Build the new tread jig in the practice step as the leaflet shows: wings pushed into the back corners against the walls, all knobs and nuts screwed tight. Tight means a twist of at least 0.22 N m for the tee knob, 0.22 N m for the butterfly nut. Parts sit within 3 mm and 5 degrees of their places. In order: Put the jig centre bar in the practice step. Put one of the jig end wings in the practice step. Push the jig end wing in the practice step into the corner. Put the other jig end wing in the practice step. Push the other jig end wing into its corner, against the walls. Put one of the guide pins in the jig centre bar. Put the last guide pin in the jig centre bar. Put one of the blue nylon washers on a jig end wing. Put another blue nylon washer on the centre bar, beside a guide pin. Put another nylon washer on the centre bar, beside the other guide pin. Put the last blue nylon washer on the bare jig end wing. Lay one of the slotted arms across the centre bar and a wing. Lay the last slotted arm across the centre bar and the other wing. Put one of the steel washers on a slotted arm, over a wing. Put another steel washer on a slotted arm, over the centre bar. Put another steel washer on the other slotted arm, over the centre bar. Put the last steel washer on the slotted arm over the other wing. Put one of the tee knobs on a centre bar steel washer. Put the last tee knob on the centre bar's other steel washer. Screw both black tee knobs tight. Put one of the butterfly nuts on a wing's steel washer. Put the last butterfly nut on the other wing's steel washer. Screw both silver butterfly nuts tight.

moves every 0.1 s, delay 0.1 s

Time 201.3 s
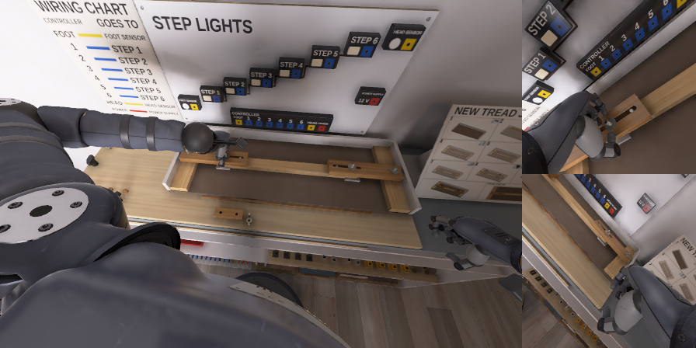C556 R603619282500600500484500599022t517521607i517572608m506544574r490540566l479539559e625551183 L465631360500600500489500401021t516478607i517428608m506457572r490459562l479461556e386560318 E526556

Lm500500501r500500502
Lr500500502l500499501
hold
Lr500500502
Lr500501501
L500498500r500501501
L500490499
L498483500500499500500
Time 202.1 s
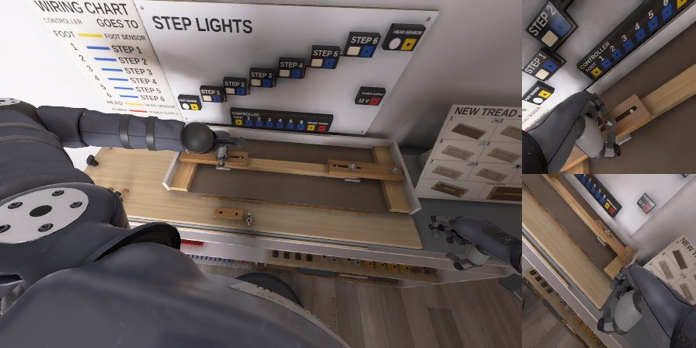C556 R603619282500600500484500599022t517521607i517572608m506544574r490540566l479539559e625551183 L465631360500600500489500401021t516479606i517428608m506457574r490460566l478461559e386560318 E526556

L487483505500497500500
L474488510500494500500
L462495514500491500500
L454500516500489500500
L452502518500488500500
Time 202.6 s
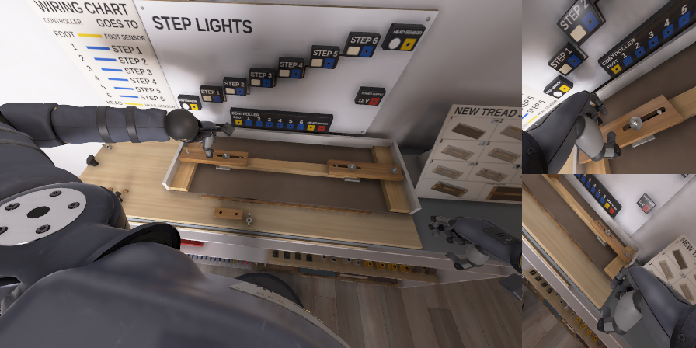C556 R603619282500600500484500599022t517521607i517572608m506544574r490540566l479539559e625551183 L452625364500600500500500400021t516479606i517428608m506457574r490460566l478461559e380555312 E526556

L453502520500488500500
L454503523500488500500
L456504526500488500500
L459506530500489500500
L462508533500489500500
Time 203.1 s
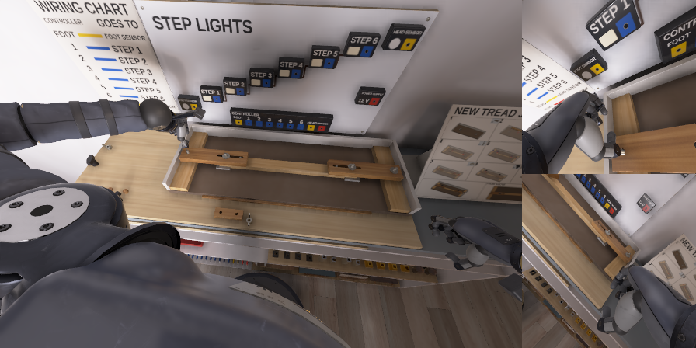C556 R603619282500600500484500599022t517521607i517572608m506544574r490540566l479539559e625551183 L428626377500600500522500402021t516479606i517428608m506457574r490460566l478461559e375551303 E526556

L467511535500489500500
L472513535500490500500
L480516528501492501500
L488517520501494501500
L494516511
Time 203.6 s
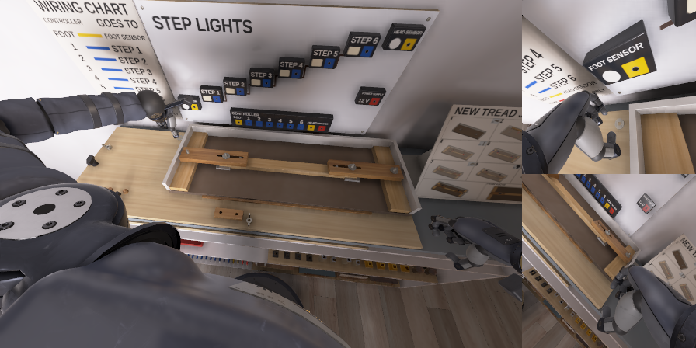C556 R603619282500600500484500599022t517521607i517572608m506544574r490540566l479539559e625551183 L412633393500600500539500408021t516479606i517428608m506457574r490460566l478461559e378554308 E526556

L497513504
L500508500
hold
L500500500500499500500
hold
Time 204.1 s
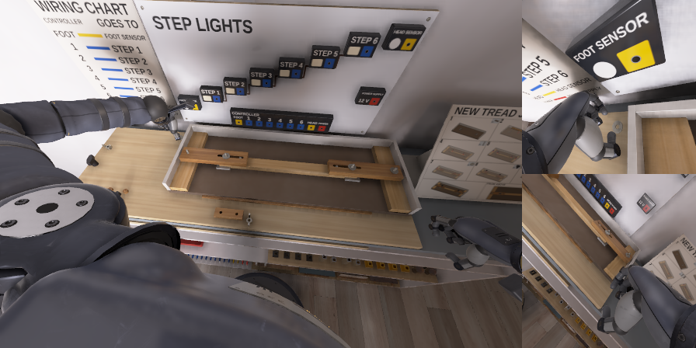C556 R603619282500600500484500599022t517521607i517572608m506544574r490540566l479539559e625551183 L411638395500600500540500408021t516479606i517428608m506457574r490460566l478461559e380556311 E526556

L500500500
L500504499
L500509499
L500511499
L500511500e503499505
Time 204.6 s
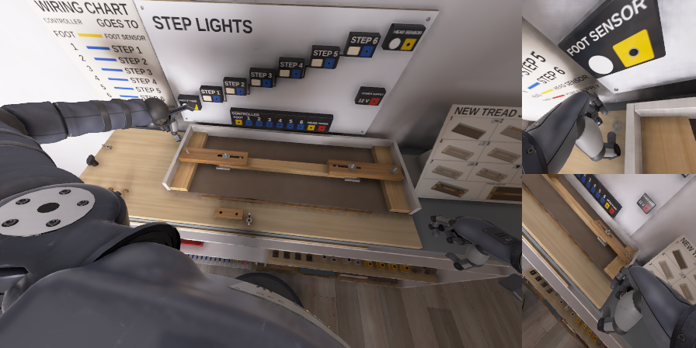C556 R603619282500600500484500599022t517521607i517572608m506544574r490540566l479539559e625551183 L411641395500600500541500409021t516479606i517428608m506457574r490460566l478461559e380557312 E526556

L500510500e503499504
L500508500
L500508499
L500506500t501496500i501505500
L500504500t501495500
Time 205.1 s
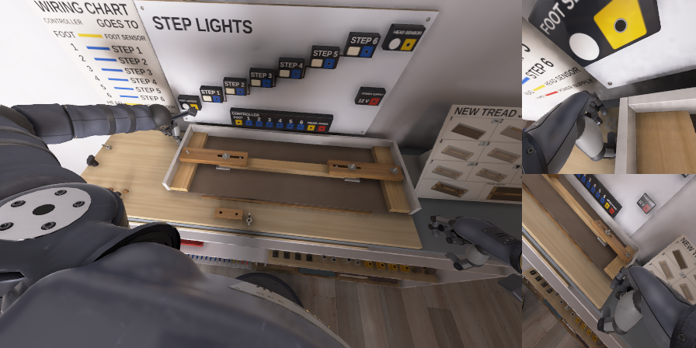C556 R603619282500600500484500599022t517521607i517572608m506544574r490540566l479539559e625551183 L411646395500600500541500409021t516478606i517428608m506457574r490460566l478461559e382558313 E526556

Li501505500
Li500505500
Li500505500
Lt500498500i500505500
Lt500497500i500505500
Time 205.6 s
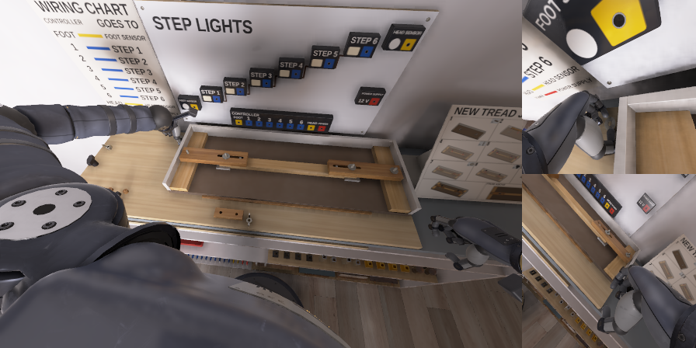C556 R603619282500600500484500599022t517521607i517572608m506544574r490540566l479539559e625551183 L411646395500600500541500409012t517473606i518435607m506457574r490460566l478461559e382558314 E526556

Lt500496500i500505500
L500500500t500501500i500501500
Lt500498499i500503499m500500499r500500499l501500499
L500501500t501497498i501503498m500500497r500500497l501500497
Lt501496498i501504498
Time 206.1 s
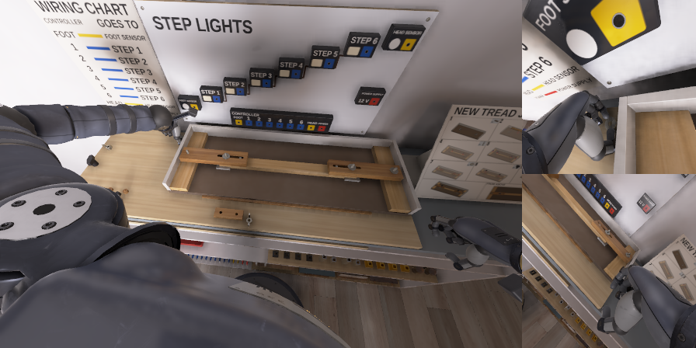C556 R603619282500600500484500599022t517521607i517572608m506544574r490540566l479539559e625551183 L411646395500600500541500409010t517472607i518437608m506457573r490460565l479461559e382558314 E526556

Lm500500497r500500497
L500500500m500500497r500500497l500500498
L500497500t500498499i500504499m500500497l500500498
L499493500t500499499m500500497r500499498
L496490497l500499499
